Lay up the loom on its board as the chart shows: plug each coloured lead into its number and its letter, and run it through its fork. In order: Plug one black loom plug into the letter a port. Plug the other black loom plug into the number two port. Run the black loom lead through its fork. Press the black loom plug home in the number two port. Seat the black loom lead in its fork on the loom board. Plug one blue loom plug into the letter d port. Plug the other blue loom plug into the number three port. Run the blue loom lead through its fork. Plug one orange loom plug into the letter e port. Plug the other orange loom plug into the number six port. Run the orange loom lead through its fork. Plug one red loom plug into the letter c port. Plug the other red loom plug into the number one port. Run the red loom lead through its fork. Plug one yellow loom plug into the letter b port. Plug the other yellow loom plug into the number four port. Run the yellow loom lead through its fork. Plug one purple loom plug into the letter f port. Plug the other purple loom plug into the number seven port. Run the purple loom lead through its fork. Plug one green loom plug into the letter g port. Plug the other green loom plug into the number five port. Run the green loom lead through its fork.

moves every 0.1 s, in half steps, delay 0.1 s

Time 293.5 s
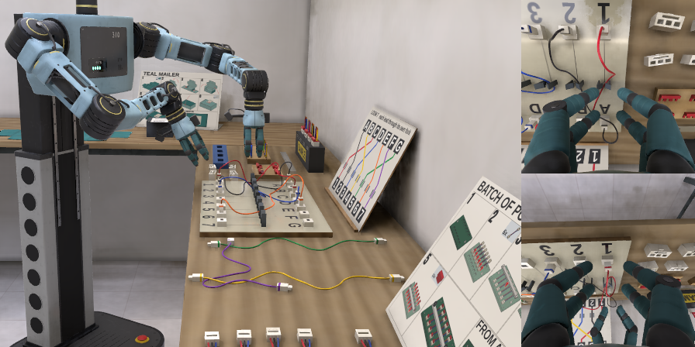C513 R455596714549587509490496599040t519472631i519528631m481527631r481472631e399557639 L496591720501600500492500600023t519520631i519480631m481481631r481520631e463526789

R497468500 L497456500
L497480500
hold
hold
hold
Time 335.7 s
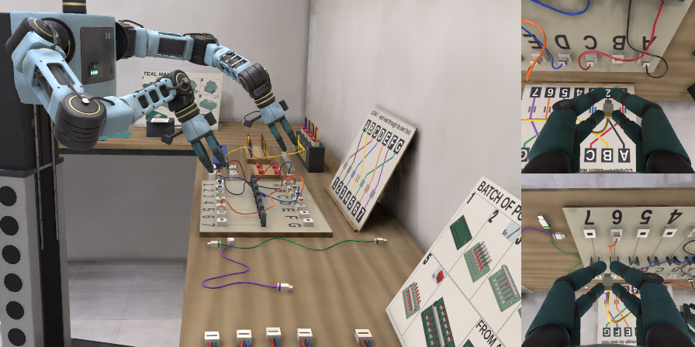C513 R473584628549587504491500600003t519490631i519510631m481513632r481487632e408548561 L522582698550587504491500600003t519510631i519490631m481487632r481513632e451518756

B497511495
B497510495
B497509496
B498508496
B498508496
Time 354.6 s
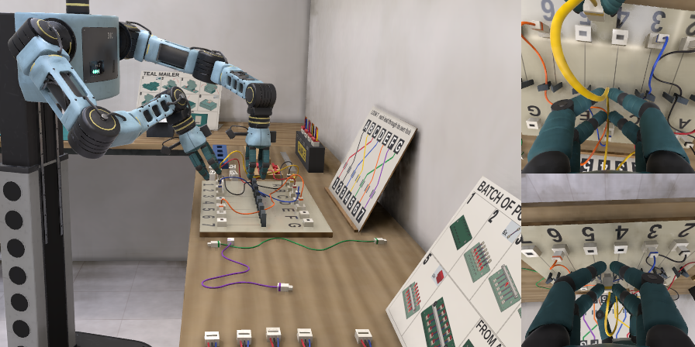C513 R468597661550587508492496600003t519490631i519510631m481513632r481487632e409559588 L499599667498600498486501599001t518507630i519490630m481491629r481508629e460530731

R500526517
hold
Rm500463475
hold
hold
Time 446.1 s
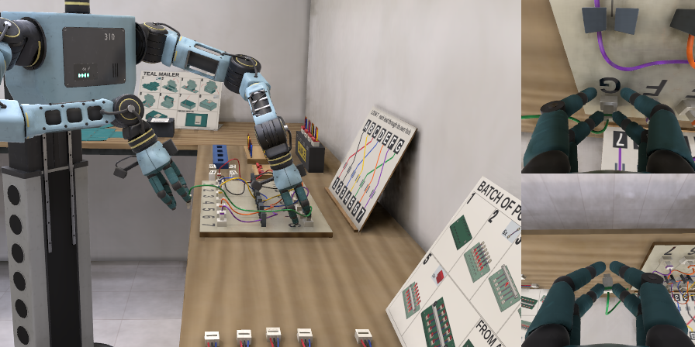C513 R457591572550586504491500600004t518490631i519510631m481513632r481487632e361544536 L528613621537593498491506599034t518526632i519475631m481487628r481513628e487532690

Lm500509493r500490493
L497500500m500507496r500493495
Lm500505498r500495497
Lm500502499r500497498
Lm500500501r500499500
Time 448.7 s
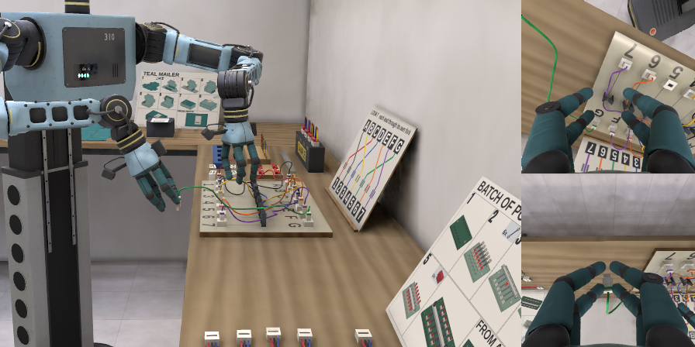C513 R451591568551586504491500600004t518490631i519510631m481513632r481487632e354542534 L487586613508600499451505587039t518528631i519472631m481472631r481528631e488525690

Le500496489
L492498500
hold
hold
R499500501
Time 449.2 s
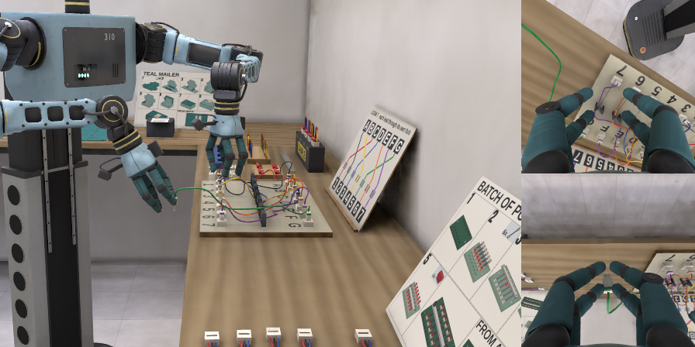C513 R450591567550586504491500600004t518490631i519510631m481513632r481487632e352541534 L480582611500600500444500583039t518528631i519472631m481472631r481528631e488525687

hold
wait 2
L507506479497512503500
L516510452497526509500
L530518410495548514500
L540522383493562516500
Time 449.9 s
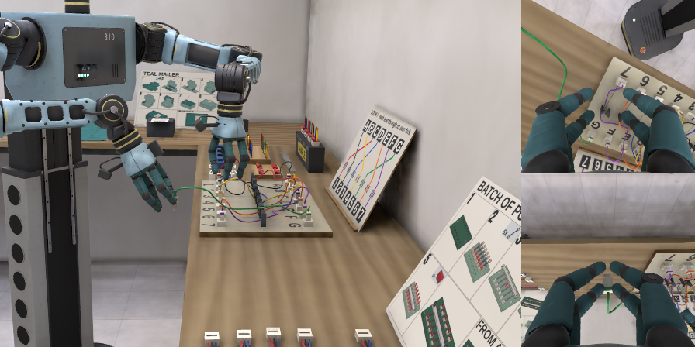C513 R450591567550586504491500600004t518490631i519510631m481513632r481487632e352541534 L482583606497600500452499588039t518528631i519472631m481472631r481528631e488525684

L537522389492560514500
L528516413492548512500
L516510452492528506500
L507504479494514500500
hold
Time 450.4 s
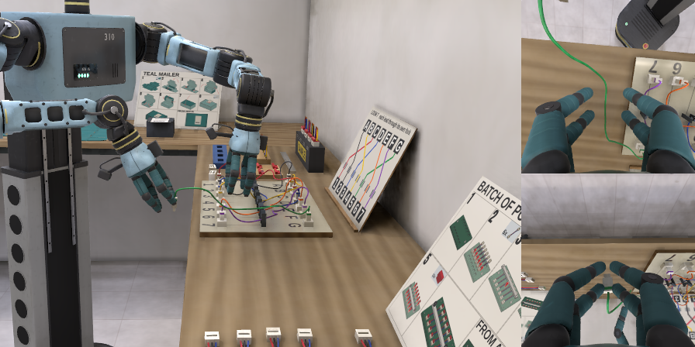C513 R450591567550586504491500600004t518490631i519510631m481513632r481487632e352541534 L489587587486599498485499599039t518528631i519472631m481472631r481528631e481527663

hold
hold
hold
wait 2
L501502501
hold
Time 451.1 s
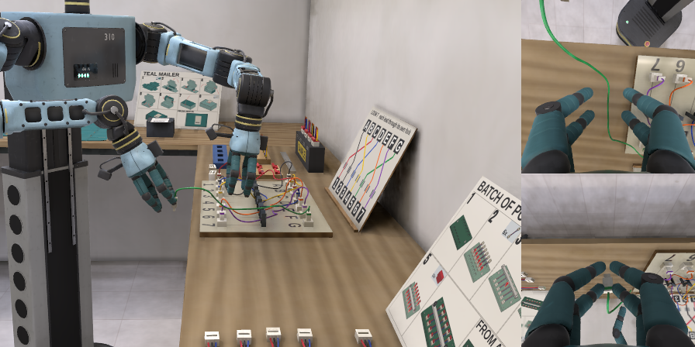C513 R450591567550586504491500600004t518490631i519510631m481513632r481487632e352541534 L489587587487599498487501599039t518528631i519472631m481472631r481528631e481527663

hold
L499500501
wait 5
L496516502500498500500
L492530500500496500500
L489548500501496499500
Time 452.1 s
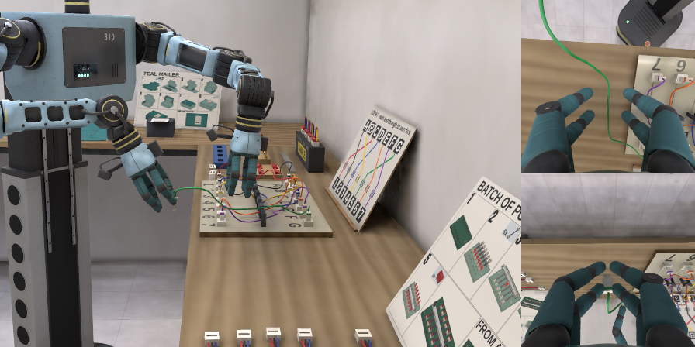C513 R450591567550586504491500600004t518490631i519510631m481513632r481487632e352541534 L489588587487599498486500599039t518528631i519472631m481472631r481528631e481527663

L489556500501496499500e490518493
L490550502e493514493
L493536502
L496520502
hold
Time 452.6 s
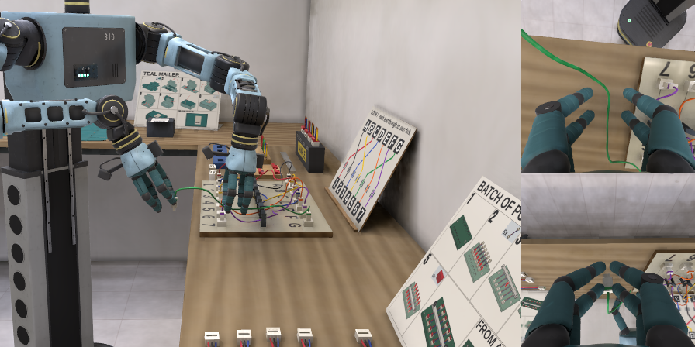C513 R450591567550586504491500600004t518490631i519510631m481513632r481487632e352541534 L487598586487599498484500599039t518528631i519472631m481472631r481528631e479530661

hold
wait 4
L496500502499494504500t500494500i500505500m500506500r500495500
L494500500497492509500
L494500500497492509500t500495500i500505500m500506500r500495500
Lt500497499i500503499m500504499r500497499
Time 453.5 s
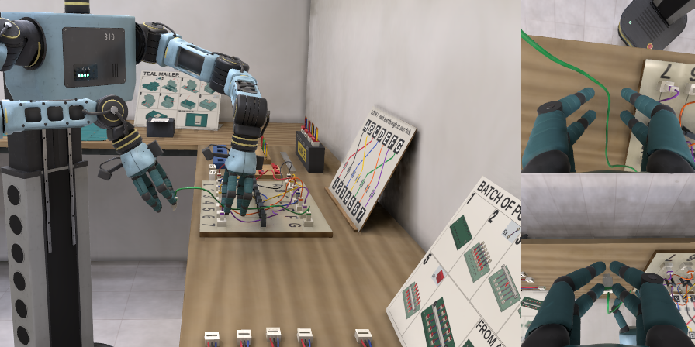C513 R450591567550586504491500600004t518490631i519510631m481513632r481487632e352541534 L487598586485599497481500598032t518523631i519475631m481476631r481525631e479531661

Lt500493498i500509498m500509497r500491498
Lt500499500i500502500m500501500r500498500
Lm500498501
Lt500494501i500506501m500506501r500494501
Lt500485498i500510498m500511498r500489498
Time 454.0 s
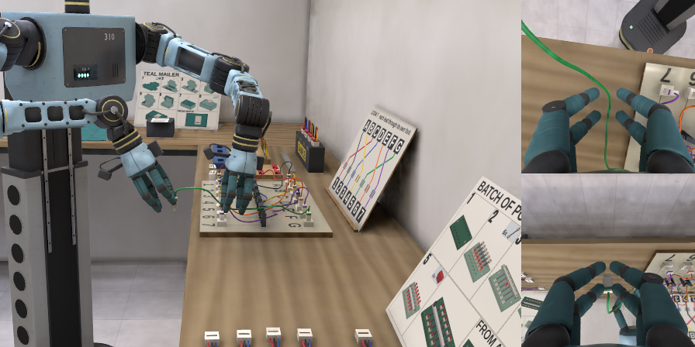C513 R450591567550586504491500600004t518490631i519510631m481513632r481487632e352541534 L486598586483599496480500598023t518519631i519480631m481481631r481519631e479532662

Lt500484497i500511497m500512497r500489497
Li500512497m500512497r500488497
Li500510497m500509497r500490497
hold
Li500509497r500493497
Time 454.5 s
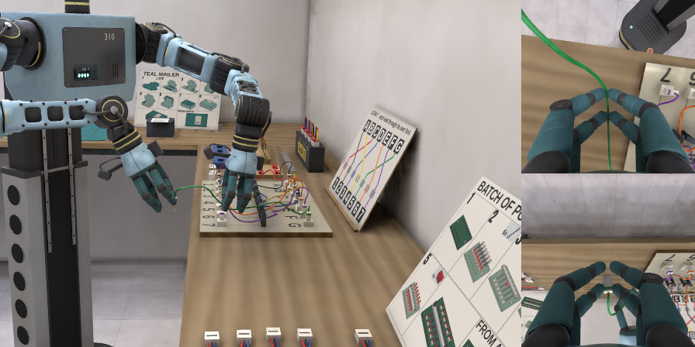C513 R450591567550586504491500600004t518490631i519510631m481513632r481487632e352541534 L486598586483599496480500598001t518506630i519490630m481492630r481509629e479532662

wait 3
R503502523 L503500520
R511504549501500499500 L508500541500502497500
R522506590 L514502572500504494500
R530508620503500500500 L521502597501506493500
R534510641 L525502613501506493500
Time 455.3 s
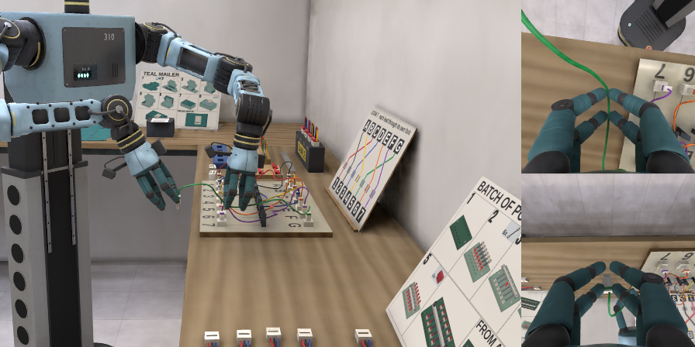C513 R452591574551586505491499600004t518490631i519510631m481513632r481487632e356544535 L488598592485599496480501598001t518507630i519490630m481492630r481508629e482532668

R536510648 L525502618503506491500
R536510651503502500500 L524504620503506491500e520484610
R535508649 L523502621504506493500
R535508649504500498500 L524502623504506493500
R535510649 L525502621504506493500
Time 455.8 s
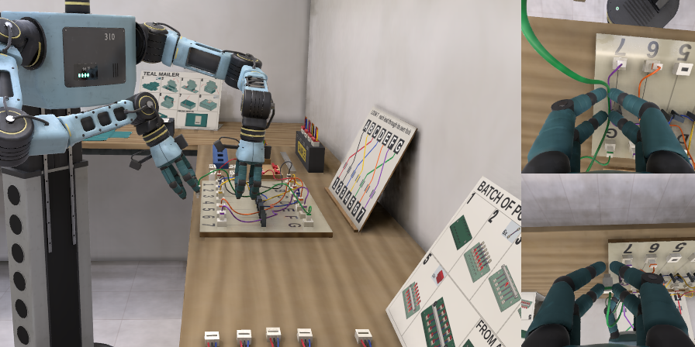C513 R460594605550586506492498600004t518490631i519510631m481513632r481487632e378556549 L493598617492600497485501599001t518507630i519490630m481492630r481508629e487530693

R535510649504500498500m500463475 L525504621503506491500
R533510648 L525504618503506491500
R532516638 L522508613
R527524622501500499500 L519514599503504494500
R518532586 L514520569
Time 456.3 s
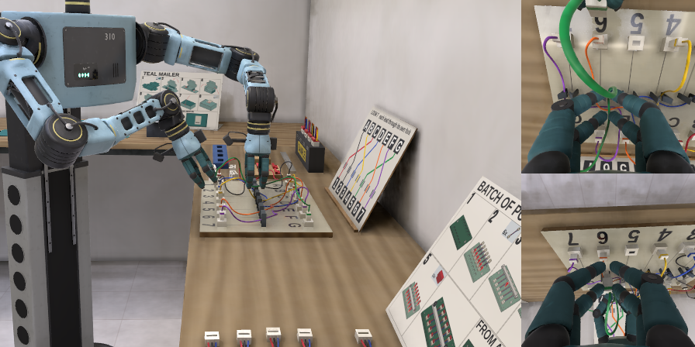C513 R468596638550586507493496600004t518490631i519510631m481513632r481487632e396561573 L499599643498600499489501599001t518507630i519490630m481492630r481508629e484526716

R508534549503500497500 L507522539503502497500
R502526518 L500516517
L499508504
hold
hold
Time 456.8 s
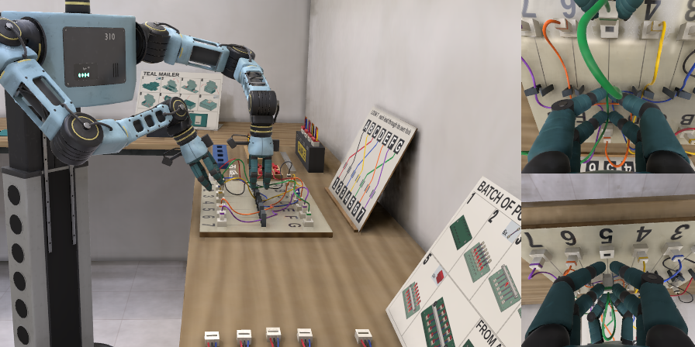C513 R471601650551585508493495600004t518490631i519510631m481513632r481487632e399562583 L501602652500600500491500600001t518507630i519490630m481492630r481508629e481525723

hold
hold
R497502500
R496504499 L496500499
hold
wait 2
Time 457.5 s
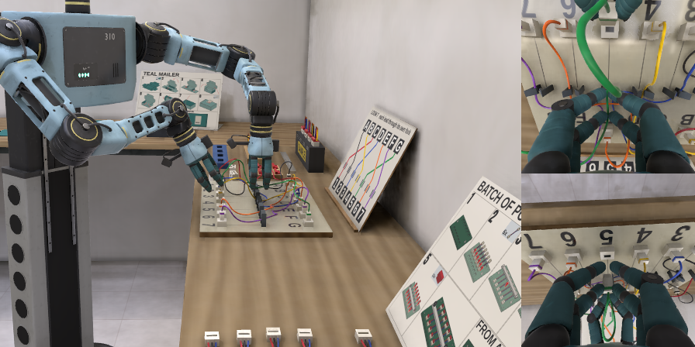C513 R470602649551585508493495600004t518490631i519510631m481513632r481487632e399562582 L501602652500600500491500600001t518507630i519490630m481492630r481508629e482526723

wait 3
R497510503499500501500 L499526499
R497518503499502504500 L499548499
R497526503 L499564499500502500500
R497528503 L497562500e504516482
R497528503499500501500 L497556500
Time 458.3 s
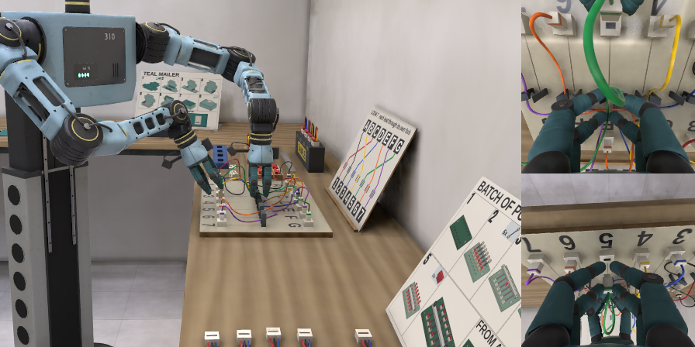C513 R470604650550586507494495600004t518490631i519510631m481513632r481487632e399562583 L501609652500600500491500600001t518507630i519490630m481492630r481508629e482528721

R497526500 L499544501
R497518500 L497528506
R497512500 L497512511
R497508500 L496500513
R497506500 L496494513t501493497
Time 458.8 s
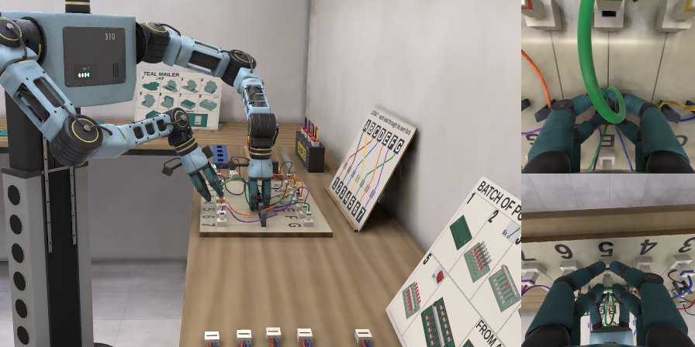C513 R470609650549587507494496600004t518490631i519510631m481513632r481487632e398563584 L501617653500600500491500600001t518507630i519490630m481492630r481508629e482530719

L496488507
R497504500 L497484503t500495498
hold
Lt500496498
hold
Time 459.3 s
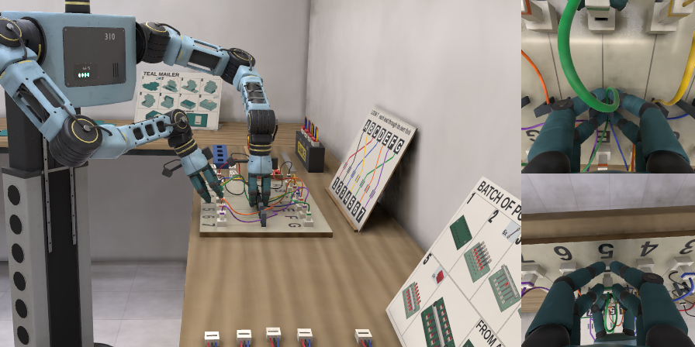C513 R470610650549587507494496600004t518490631i519510631m481513632r481487632e398563585 L501615654500600500491500600001t518507630i519490630m481492630r481508629e481529721

hold
R499504501
R497508500
R497512500
R497514500
R499514499
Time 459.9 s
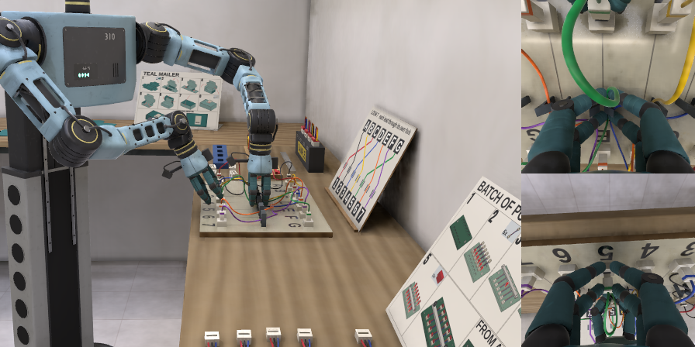C513 R470611650549587507493496600004t518490631i519510631m481513632r481487632e398564585 L501615654500600500491500600001t518507630i519490630m481492630r481508629e481529721

R499512499
R499514499
R499518499
hold
hold
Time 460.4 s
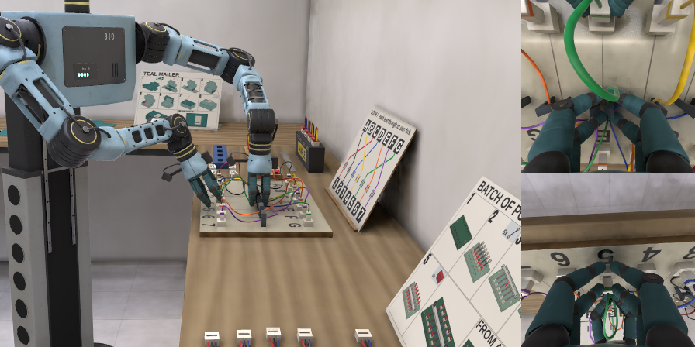C513 R470613650550586507493496600004t518490631i519510631m481512632r481487632e397564585 L501615654500600500491500600001t518507630i519490630m481492630r481508629e481529721

hold
R500516497
R500520497
R500522497
R501516499
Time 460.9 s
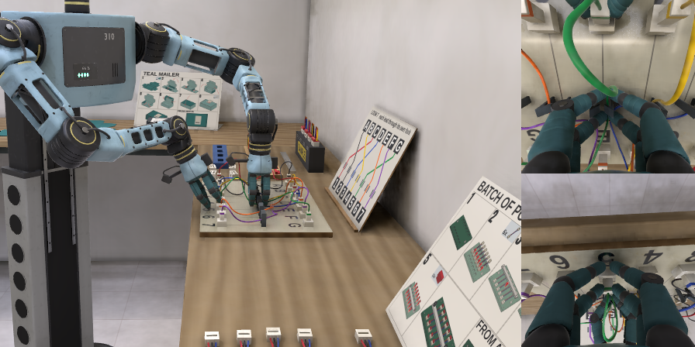C513 R470614650550586507493496600004t518490631i519510631m481512631r481487632e397564585 L501615654500600500491500600001t518507630i519490630m481492630r481508629e481529721

R500516497r500538475
hold
hold
R501506499
R500496500
R500496500
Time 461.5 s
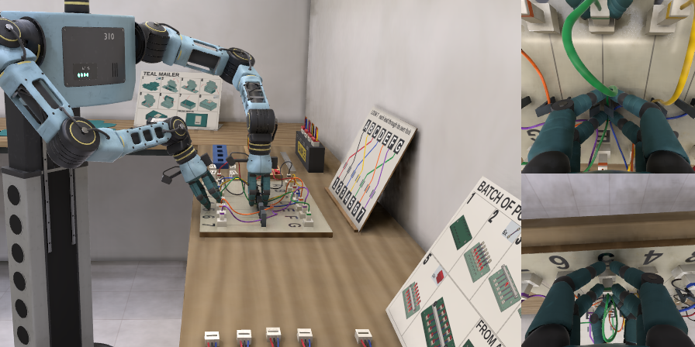C513 R470614650550586507493496600004t518490631i519510631m481512631r481487632e397564585 L501615654500600500491500600001t518507630i519490630m481492630r481508629e481529721

Rm500463476
hold
hold
R500504500t500488500i500513500m500475481r500526481 Lt500514501i500489501m500487502r500513502
R500508500t500482500i500518500m500482485r500519484 Lt501517501i500486501m500485502r500515502
